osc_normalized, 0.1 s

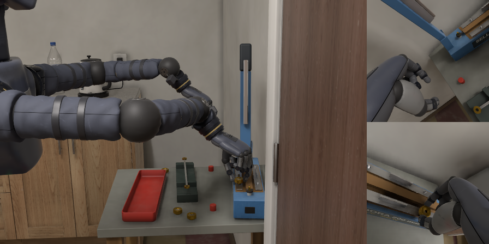R 669 -58 82, 5 -3 -100, 90 -43 6, 7, tips 15 32 124, 15 64 125, 7 44 67, -10 40 59, -21 40 54. L 622 275 152, 0 0 -100, -97 24 0, 19, tips 15 -23 125, 15 -70 126, 6 -43 74, -10 -41 66, -22 -39 59. Base. Camera 374 -1163 525, 13 96 -24, 99 -14 -2

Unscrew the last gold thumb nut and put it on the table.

[0.000, 0.000, 0.000, 0.001, 0.005, 0.303, 1.00, 0.000, 0.000, 0.000, 0.000, 0.000, 0.000, 0.000, 0.000, -0.008, 0.000, 0.003, -0.008, 0.000, 0.000, 0.000, 0.000, 0.000, 0.000, 0.000, 0.000, 0.000, 0.61, 0.000, 0.000, 0.000, 0.000, 0.000, 0.000, 0.000, 0.000, 0.000, 0.000, 0.000, 0.000, 0.000, 0.000, 0.000, 0.000, 0.000, 0.000]
